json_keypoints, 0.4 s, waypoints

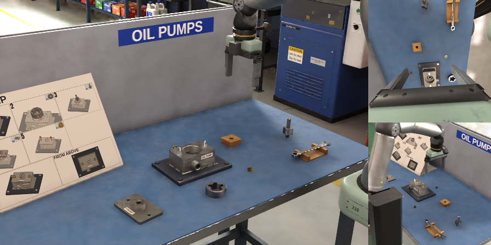R 156 -466 264, 0 0 -100, 0 100 0, 110. Base. Camera 1148 607 734, -54 -74 -39, -81 58 1
{"arm": {"points": [156.1, -466.4, 383.6, 156.2, -531.4, 263.6, 156.2, -401.4, 263.6]}, "base": [0.0, 0.0, 0.000]}

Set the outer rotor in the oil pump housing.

{"arm": {"points": [155.9, -466.4, 383.6, 155.9, -531.4, 263.6, 155.9, -401.4, 263.6]}, "base": [55.4, 0.0, 0.001]}
